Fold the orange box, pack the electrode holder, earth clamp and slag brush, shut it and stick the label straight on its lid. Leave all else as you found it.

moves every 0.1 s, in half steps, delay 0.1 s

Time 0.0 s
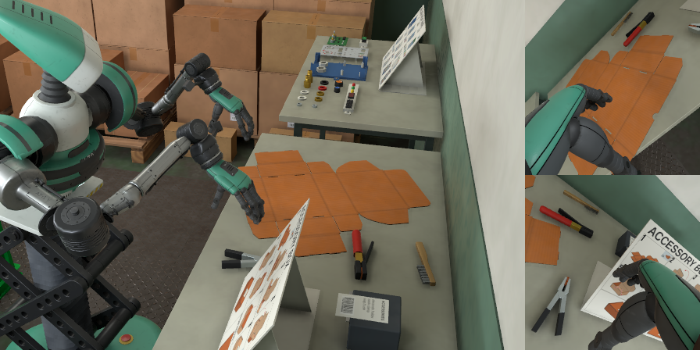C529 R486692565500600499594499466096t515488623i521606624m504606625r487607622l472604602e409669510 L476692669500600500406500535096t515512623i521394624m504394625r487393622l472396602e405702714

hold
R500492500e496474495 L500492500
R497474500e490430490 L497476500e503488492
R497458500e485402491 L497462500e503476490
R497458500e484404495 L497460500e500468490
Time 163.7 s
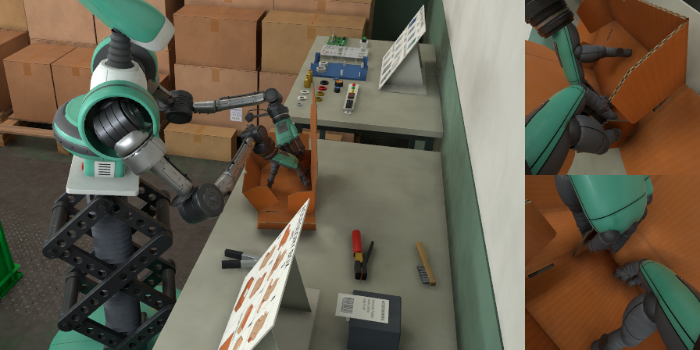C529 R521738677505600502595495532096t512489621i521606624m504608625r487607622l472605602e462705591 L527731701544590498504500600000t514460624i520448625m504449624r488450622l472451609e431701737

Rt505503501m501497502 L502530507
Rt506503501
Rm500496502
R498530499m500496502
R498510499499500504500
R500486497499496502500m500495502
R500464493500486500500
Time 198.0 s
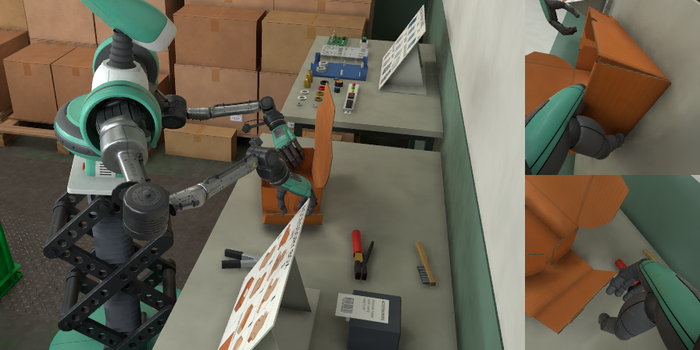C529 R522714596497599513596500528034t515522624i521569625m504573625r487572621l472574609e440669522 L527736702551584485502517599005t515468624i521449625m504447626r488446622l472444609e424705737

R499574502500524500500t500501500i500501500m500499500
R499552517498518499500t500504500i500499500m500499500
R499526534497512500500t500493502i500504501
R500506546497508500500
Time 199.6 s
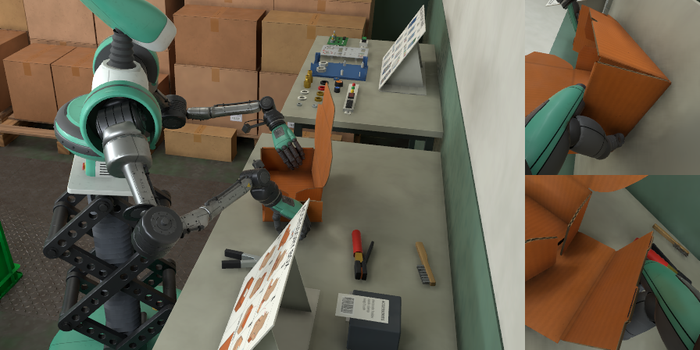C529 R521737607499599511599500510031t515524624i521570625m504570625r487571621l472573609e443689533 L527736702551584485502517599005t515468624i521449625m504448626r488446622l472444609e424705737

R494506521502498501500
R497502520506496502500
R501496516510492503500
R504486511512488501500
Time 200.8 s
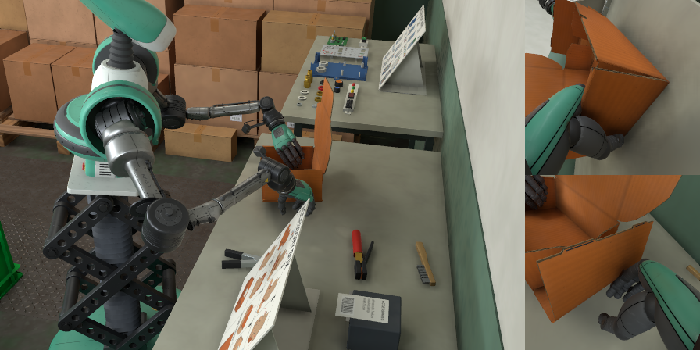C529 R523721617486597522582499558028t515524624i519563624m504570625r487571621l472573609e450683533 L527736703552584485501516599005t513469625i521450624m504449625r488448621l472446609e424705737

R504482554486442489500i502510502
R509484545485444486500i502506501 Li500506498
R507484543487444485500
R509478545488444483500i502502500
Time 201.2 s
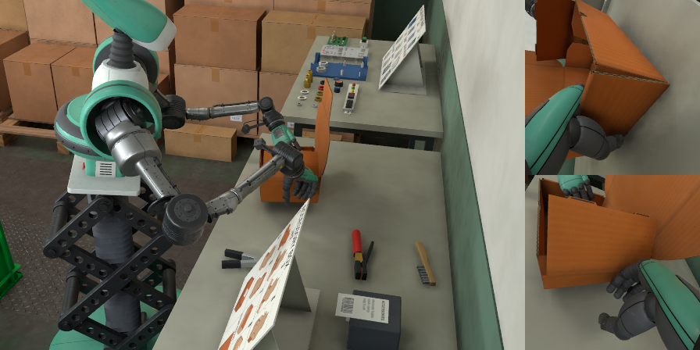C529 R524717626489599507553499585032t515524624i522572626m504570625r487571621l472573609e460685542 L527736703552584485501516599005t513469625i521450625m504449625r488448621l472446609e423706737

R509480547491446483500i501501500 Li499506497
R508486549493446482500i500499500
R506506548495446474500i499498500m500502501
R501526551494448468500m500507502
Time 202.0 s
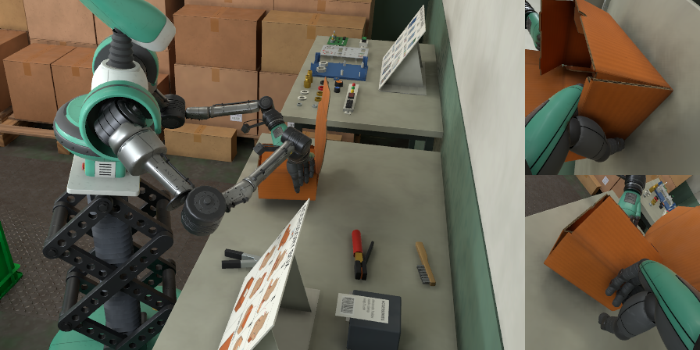C529 R527715636515599501504498600021t515524624i521566625m504555621r488564620l472573609e467686551 L527737704552584486501516599006t512474625i520454622m504452623r488448621l472446609e423705737

Ri499507501m501526506r500511502
Ri499508501m501529506r500512502
R493512520i499508501m502532505r500512502
R491508508m502534504r500512502
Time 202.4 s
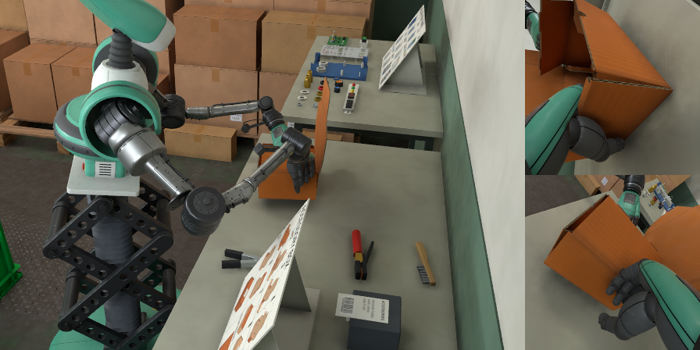C529 R528715635515599502505497600025t515524624i521570625m504559623r488568621l472573609e467686551 L527737704552584485501516599006t512474625i520454622m504452623r488448621l472446609e423705737

R490504500m502535503 L501516478500502500500
R488502496i501500500m503533502r499507500 L501516478503502500500
R488500496i501497500m503530501 L501516478507502500500
R490500497i501496500r500495499 L500518477511500499500t504476493
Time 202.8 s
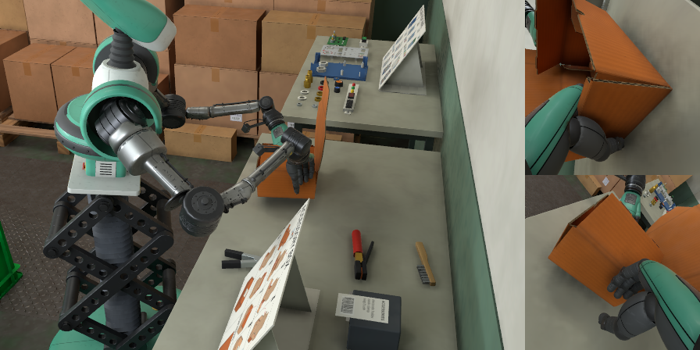C529 R526714632514599501504498600035t515524624i521573626m505574626r487578622l472573609e466685549 L527737704552584486503515599005t513472625i520453623m504452624r488448621l472446609e424705737

R492498501m502522500r500493499 L500518477513498500500
R492498504m501518500 L499518479514498501500
Rm501516501r500497500 L500520480512498501500
Rm500514501 L501520483509498502500
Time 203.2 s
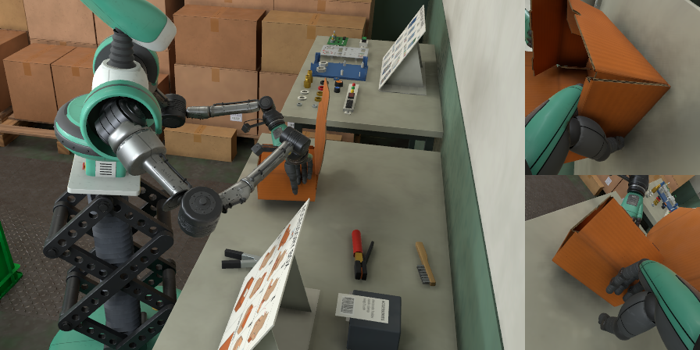C529 R525714631514599500503500600035t515524624i521570626m505577626r487571622l472573609e465684548 L527737704553584491503509600005t513472625i520453623m504451624r488448621l472446609e424705738

Rm500513501
R498502509500498500500m500511501
Rm500511501
Rm500510501
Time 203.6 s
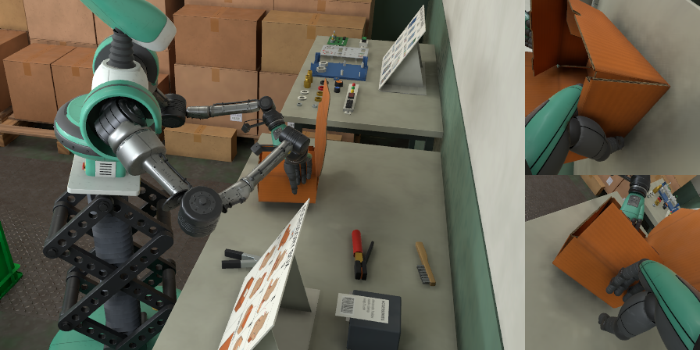C529 R525714631514599499503500600034t515524624i521570626m505575626r487571622l472573609e465684548 L527737703553584492503508600005t513472625i520453623m504451624r488448621l472446609e424705738

Rm500510501
Rm499508501
Rm499502501
Rm499500501 Li500502499
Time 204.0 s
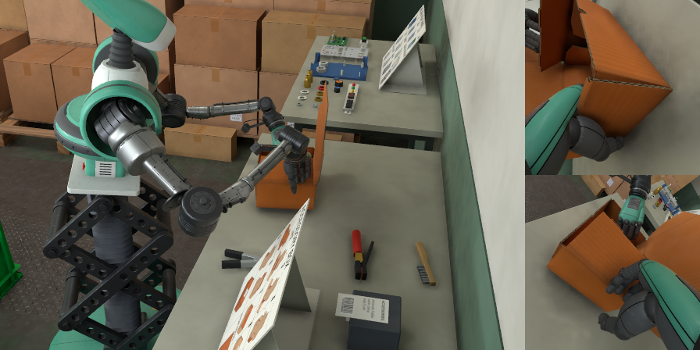C529 R525714632514599500502500600036t515524624i521570626m504579627r487571622l472573609e466684548 L527737702552585494501506600005t512472625i520453623m504451624r488449621l472446609e424705738

Rm499498500
Rm500496500
Rm500496500
Rm500496500
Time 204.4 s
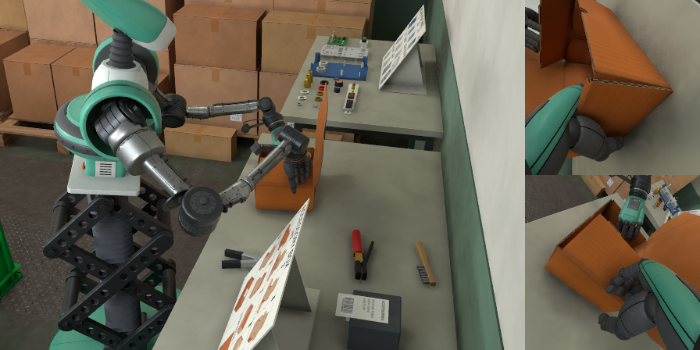C529 R525714632514599500502500600033t515524624i521570626m504574627r487571622l472573609e466684548 L527737702553585495501505600005t512471625i521453623m504451624r488449621l472446609e424705738

Rm500497499
Rm500498499
Rm500498499
hold
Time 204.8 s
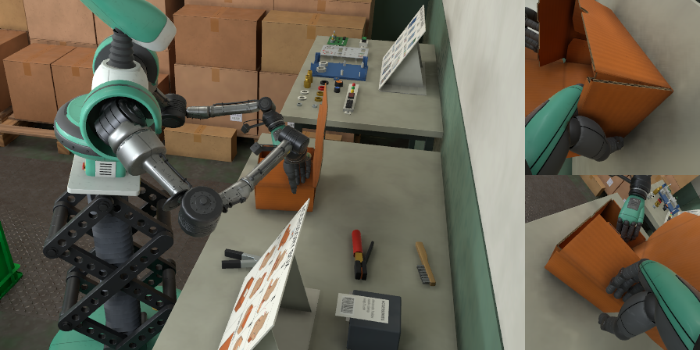C529 R525714632514599500502500600031t515524624i521570626m504570625r487571622l472573609e465684548 L527737702553585496501505600005t512471625i521453623m504451624r488449621l472446609e424705738

hold
R498502519499508504500
R493504535500516507500
R491514544500512503500m500501500
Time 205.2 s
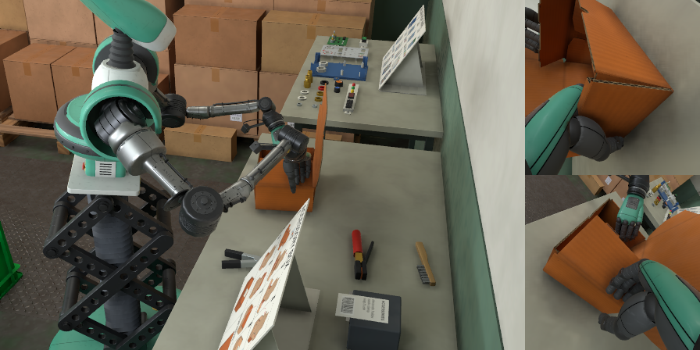C529 R524714635512599499508500600029t515524624i521567625m504569625r487571622l472573609e466685550 L527737702552585495501505600005t512471625i521452623m504450624r488448621l472446609e424705738

R491524538501506496500i500503500e504508511
R493522525
R500514510498500499500i500509502
Ri500509502
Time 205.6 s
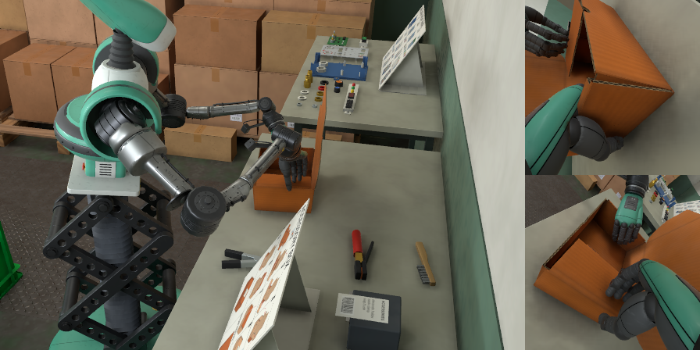C529 R522716640514599499510499599029t515524624i521566624m504570625r487571622l472573609e467686551 L527737702552585496501505600005t512471625i521452623m504450624r488448621l472446609e424705738

Ri500508502
Ri500506501
R501508498498500496500
R501526498497500475500
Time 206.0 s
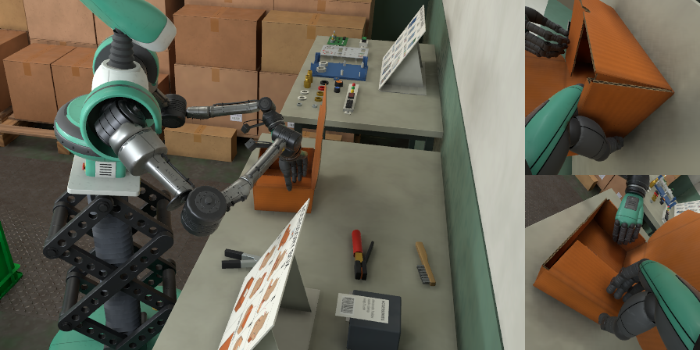C529 R522716640515599499510500599032t515524624i521572626m504570625r487571622l472573609e467686551 L527737702552585496501505600005t512471625i521452623m504450624r488448621l472446609e424705738

R498546499493498450500
R497558498494496442500i500501500
R497556498496498449500i500499500
R498556496500498467500i500497500 Lt506478493m500503498
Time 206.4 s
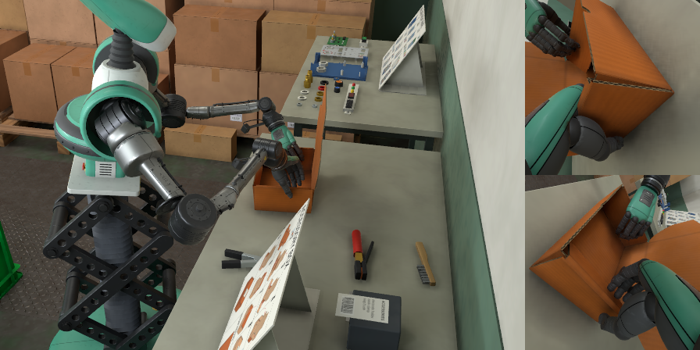C529 R523725640548588497509499600034t515524624i521575626m504571625r487571622l472573609e459690545 L527737702552585496500505600005t512471625i521452623m504450624r488448621l472446609e424705738

R501552496504498485500i500496500
R504538495i501495500
Ri501495500m500499500
Ri500495499
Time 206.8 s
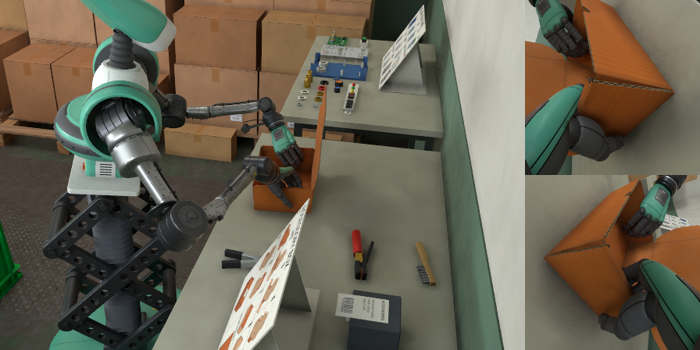C529 R523731640553585499508496600032t515524624i521572626m504570625r487571622l472573609e455692544 L527737702552585496501505600005t512471625i521452623m504450624r488448621l472446609e424705738

hold
Ri500496499
Ri500496499
hold
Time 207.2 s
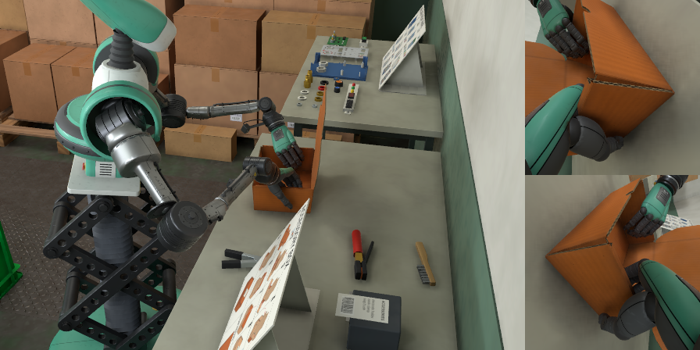C529 R523732640553585499508497600031t515524624i521571625m504570625r487571622l472573609e455692544 L527737702552585496501505600005t512471625i521452623m504450624r488448621l472446609e424705738

R501502496503502500500t500503500i500499500m500496500r500495500l500496500
R497500490513502500500t500504500m500495500r500494500
R497502488518502499500i500499500m500499500r500494500l500495500
R499506484518502499500t500503500m500500499r500499500l500496500
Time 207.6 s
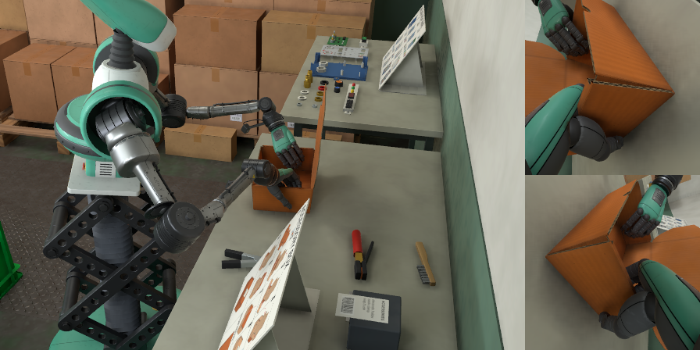C529 R522732639554584504509489599029t515527624i521572626m504570626r487567622l472569609e453691541 L527737702552585495501505600005t512470624i521452623m504450624r488448621l472446609e424705738

R503510487514500498500t500501500m500497499r500498499
R504514488507500500500t500506499i499494499m500494499r500496499
R505520491t502519494i499486497m500490497r501494498l500498500
R505528491t503531487i499479494m501486495r501493498l501497499 Lt506479494i499504498m501504498r500502499
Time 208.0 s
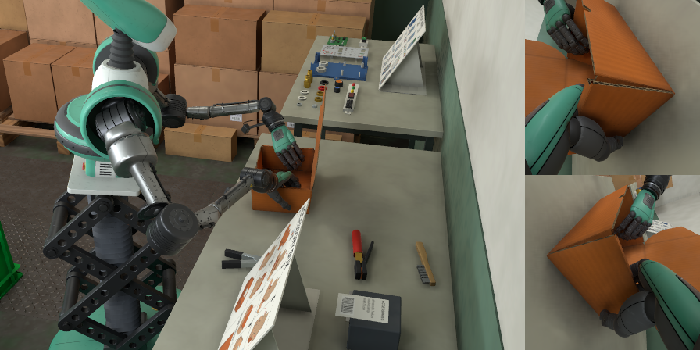C529 R522732639555583511508482598022t516534623i521572626m503571626r487569622l472567610e450691539 L527737702552585495501505600005t512470624i521452623m503450624r488447621l472446609e424705737

R503534490t504530485i499477493m501485495r501493498l501497499
R504540488t504528486i500477493l501497499
R504544488l501498500
Rr501494498
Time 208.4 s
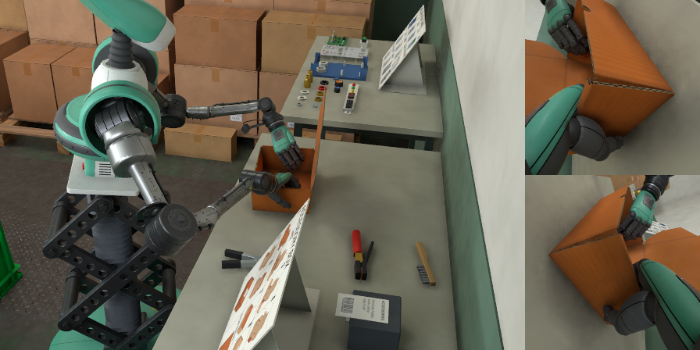C529 R522733639556582512507480598018t515538622i521571625m504570625r487569622l472567609e450691539 L527737702552585495501505600005t512470625i520451623m504450624r488448621l472446609e424705737

hold
hold
R504522495482504507500t502517493i499486497m501491498r500496499l501498500
R506506502471504508500t500503499i500498500m500498500r500499500l500499500
R506502505471502508500t500499500i500501500m500501500r500501500l500501500 L500516500
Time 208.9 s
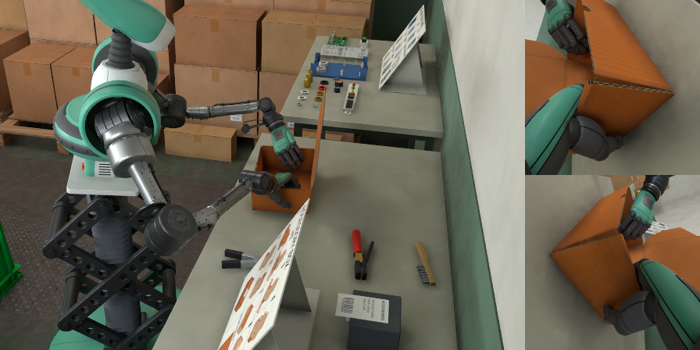C529 R522733639556583507508486599018t515537622i520571625m504570625r487568621l472566609e452692541 L527737702552585495501505600005t512470625i520452623m504450624r488448621l472446609e424705737

R506502505475502506500t500499500m500502500r500503500l500503500 L500516500
Rt499499500i500501500m500502500r500503500l500504500
hold
R502500501497500500500
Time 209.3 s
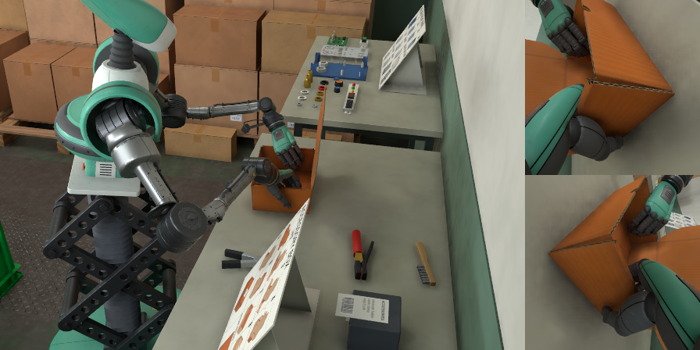C529 R522733639553585496509499600024t515534622i521574625m503572626r487571621l472569609e455693544 L527737702552585495501505600005t512470625i520452623m504450624r488448621l472446609e424705738

Rt500500499
hold
Rt500501499
Rt500495503m501496500r500497500l501497500
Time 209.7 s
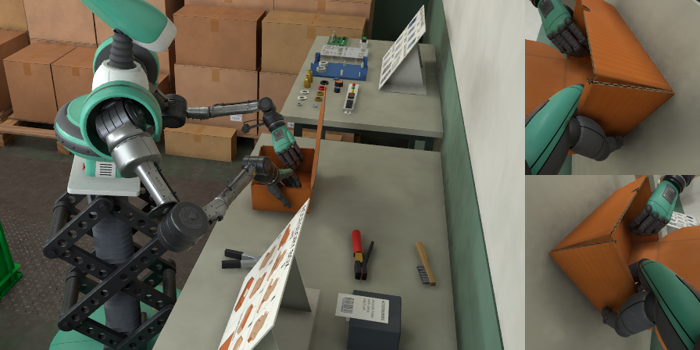C529 R522733639553585495509500600025t515534622i521575626m503573626r487571621l472570609e455693545 L527737702552585495501505600005t512470625i520452623m504450624r488448621l472446609e424705738

R503502500t500493503m501494500r500495500l501494500
R501502498503500500500t500493502m500499500r500496500l500497500
R501502496510500500500t501510497i500492498m500496498l500502500
R500502493518500499500t503527490i500484497m500492497
R502502491524500498500t505536483i500478494m500489496r501495499
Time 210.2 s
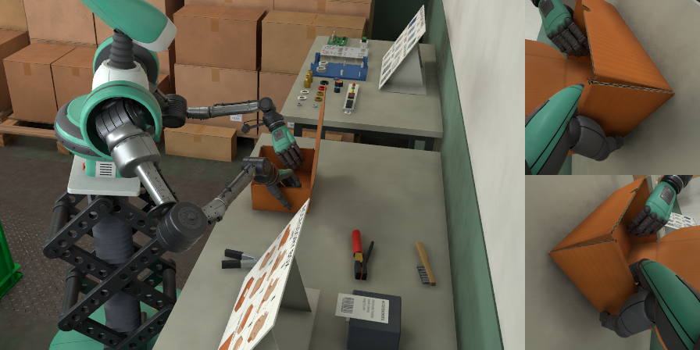C529 R522733639553585499509496599024t515533623i521573625m504571625r487568622l472567609e453692542 L527737702552585495501505600005t512470625i520451623m504449624r488447621l472446609e424705738

R502502491527500498500t504529486m500489496r501494498
R502500491530500498500t504528486i499478493m501487495r501493498l500498500
R502500494530500498500i499480494m501487496l500497500
R501500496530502498500r500493498
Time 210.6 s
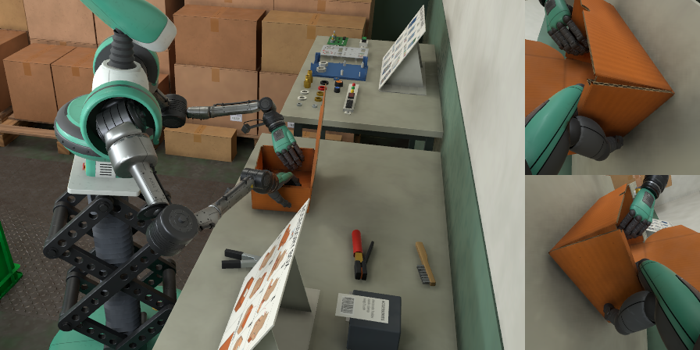C529 R522733638554582515508477597009t515541620i521564624m504566624r488567621l472569610e448690537 L527737702552585495502505600005t512470625i520451623m504449624r488447621l472446609e424705738

R501500496527502498500t505526487i499488496r500493498l500496499
Rt505527486i499490497m500494498l500495499
R501494496511498499500t506529486i499492498
Ri500493498l500495499 Lt505479494i500504499m500503499r500501499
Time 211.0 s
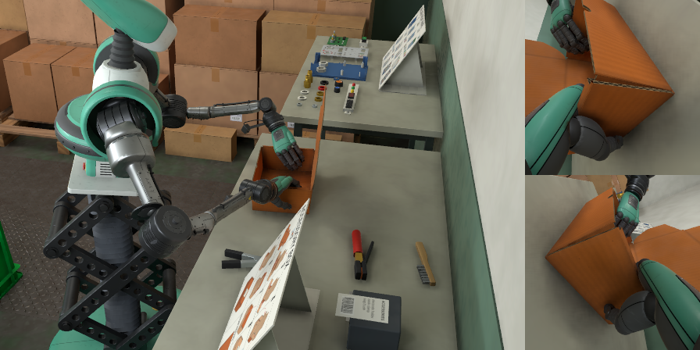C529 R522733638555580522510467594006t514540621i520559623m505562624r488565621l473570609e447690536 L527737701552585495501505600005t512470625i520451623m504449624r488447621l472446609e424705737

hold
hold
hold
R499498512477494500500t505522490i500495499m500497499r500495499l499496500
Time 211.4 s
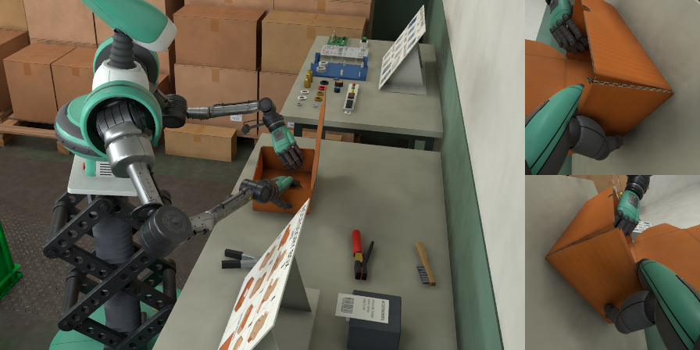C529 R523733637555581522511467594005t514540621i521559623m505562624r488565621l473571609e446690536 L527737701552585496501505600005t512469625i520451623m504449625r488447621l472446609e424705737

R498500519446494504500t502508497i500498499m500499499r500498500l500499500
R500498520449496504500t500498500i500500499m500500499r500501500l500502500
R502496517470498502500t499498500i500501500m500501500r500503500l500504500
R501498511487498500500t499498500i500502501m500503501r500504500l500504500
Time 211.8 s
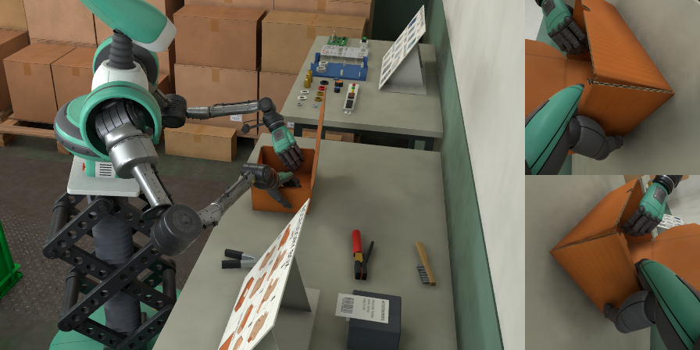C529 R522733638553585497510497599008t515538622i521560623m505562623r487564621l473570609e454693544 L527737701552585495501505600005t512470625i520451623m504449625r488447621l472446609e424705737

Ri500502501m500502501r500502500l500502500
R500500503500500500500t500502499i500499500r500499500l500499500
Ri500497499l500497500
Rt500503499m500499500
R503502502t500504499
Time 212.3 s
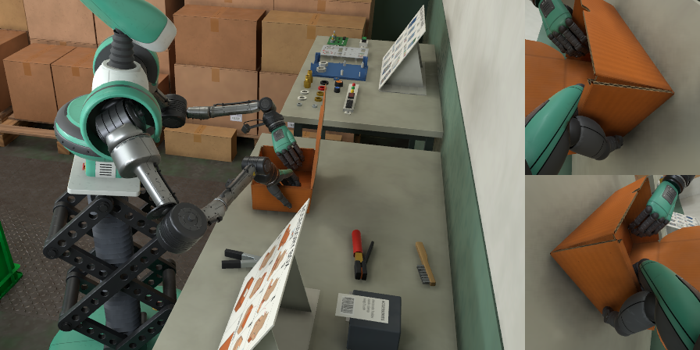C529 R522733639553585495509500600011t514535622i521559623m505563624r487565621l473570609e455693545 L527737701552585495501505600005t512470625i520451623m504449625r488447621l472446609e424705737

Rt501495502i500505503m499500502r500499501l499498500
Rt501494502i500503503m499498501r500497501l499496500
R502502501i500501502m500497501r500496500l499496500
R502500497508500499500i500495500m500495500r500495500l500495500
R501500496520500497500i500494500m500495500r500495500l500495500
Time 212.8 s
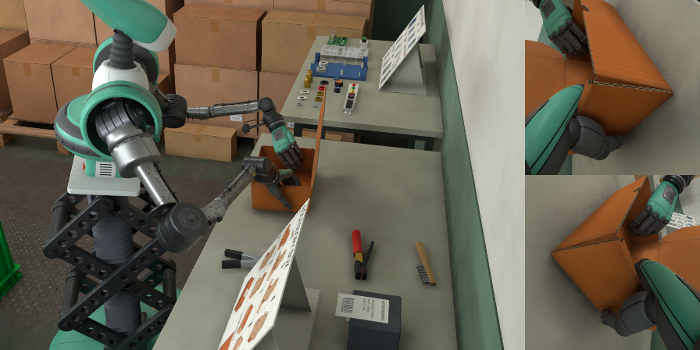C529 R522733639553585496509499600017t515530624i521562626m504561625r487562622l472566609e454693544 L527737701552585494501506600005t512469625i520451624m504449625r488447621l472446609e424705737

R500500493527500498500i500494500m500495500r500495500l500495500
R500500493528500499500i500494500m500494500r500495500l500495500
R502500491528500499500i500493499m500499499r500499500l500495500
R502502491528502496500t501505499i500497498m500498498r500498499l500499500
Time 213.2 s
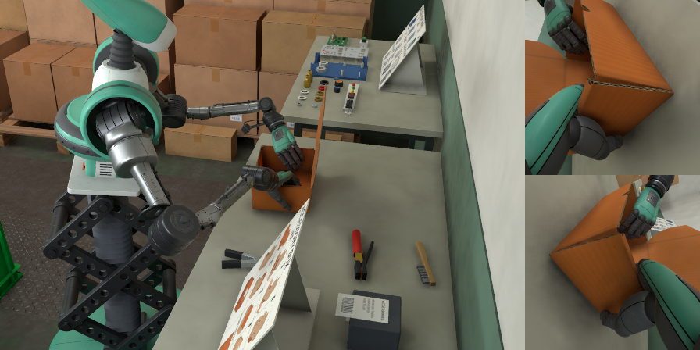C529 R522732639554583512508481598012t515529624i521556626m504557626r487559622l472562609e449691539 L527737701552585494501506600005t512469625i520451624m504449625r488447621l472446609e424705737

R503502490527502498500t502518495i499492496m501495497r501496498l501498500
R503502490524502498500t504530488i499485493m501491496r501494498l500496499
R505500491517502498500t505536482i499481491m501489495r501493497
Rm500491495
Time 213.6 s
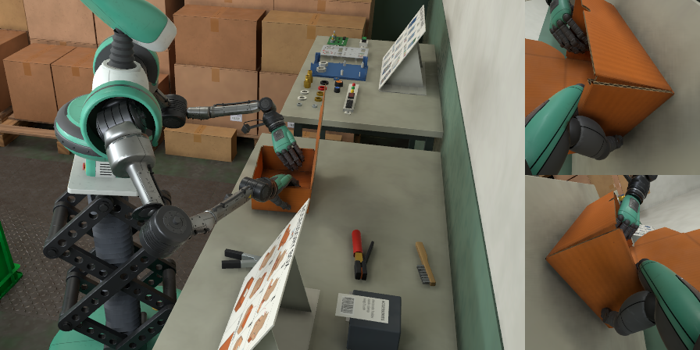C529 R522733639555580525508465593005t515533624i521552624m505555625r488558622l473564610e446690536 L527737701552585494502506600005t512469625i520451624m504449625r488446621l472445609e424705737

R503496492506500499500i499484492
hold
hold
R502496497493500500500t504527489i503486494m501493497r500495498l500495499
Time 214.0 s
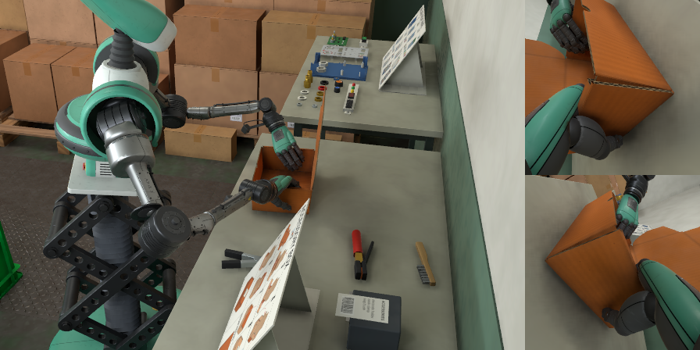C529 R522733638555580524509466594005t514534623i517552624m504555625r487558622l473565610e446690536 L527737701552585495501505600005t512469625i520451624m504448625r488446621l472445609e424705737

R504498498480500500500t502510497i501495498m500498499r500498499l500498500
R504502498477500500500t500499500i499500500m500501500r500501500l500501500
R504510495479500501500t499498500i499500499l500503500
R504518495t499497500i499500499m500501499r500502500l500504500
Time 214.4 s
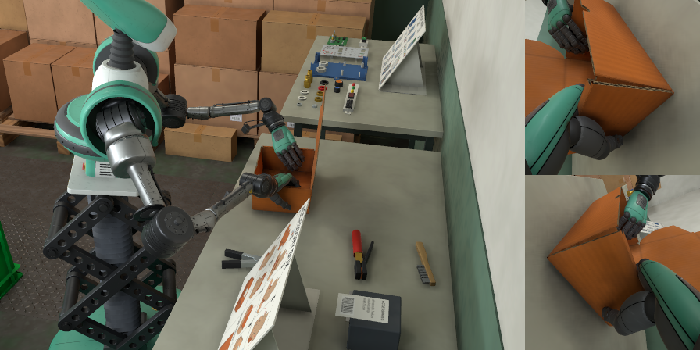C529 R522733638554583513509479597007t514534623i517555625m504557625r487560622l473564610e449692539 L527737701552585495501505600005t512469625i520451624m504448625r488446621l472445609e424705737

R502524497494500501500t500496500i500500499m500501499r500502500l500504500
R502528497t500496500i499500499m500502499r500504500l500503500
R502532497t500498500
hold
